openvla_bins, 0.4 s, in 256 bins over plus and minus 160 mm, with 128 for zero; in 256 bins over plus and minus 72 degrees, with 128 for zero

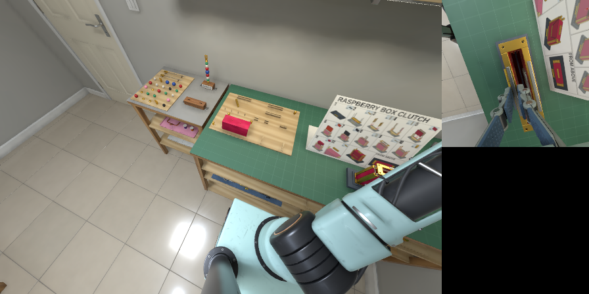R 742 129 576, 1 52 85, 38 -79 48, 12. Base. Camera 720, 0 -52 -85

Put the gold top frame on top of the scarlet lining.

128 132 134 128 128 128 0 128 128 128
